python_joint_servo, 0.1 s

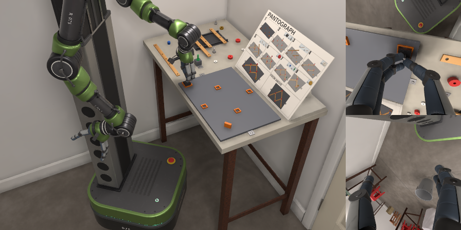R joints -14 -29 63 11 -105 14, -82 -238 718, -52 -11 -85, 85 -6 -52, 126, tips 0 -75 146, 12 74 147, -12 74 147. L joints -25 -26 107 -13 -106 -23, 251 161 842, 16 -12 -98, -66 73 -20, 0, tips 0 8 145, 12 -7 146, -12 -4 145. Torso joints 779. Base. Camera 581 -1127 1869, -22 69 -69, 96 27 -4
right.servo_j([-0.245, -0.499, 1.098, 0.192, -1.840, 0.246])
right.gripper.move(0.126)
right.move_thumb(0.000, -0.075, 0.146)
right.move_index(0.012, 0.074, 0.147)
right.move_middle(-0.012, 0.074, 0.147)
left.servo_j([-0.434, -0.456, 1.863, -0.224, -1.853, -0.400])
left.gripper.move(0.000)
left.move_thumb(0.000, 0.008, 0.145)
left.move_index(0.012, -0.007, 0.146)
left.move_middle(-0.012, -0.004, 0.145)
torso.move(0.779)
base.move(0.000, 0.000, 0.000)

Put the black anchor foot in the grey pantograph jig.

right.servo_j([-0.246, -0.499, 1.098, 0.193, -1.840, 0.248])
left.servo_j([-0.540, -0.428, 1.825, -0.248, -1.901, -0.285])
left.move_thumb(0.000, 0.006, 0.144)
left.move_index(0.012, -0.003, 0.145)
left.move_middle(-0.012, -0.004, 0.146)
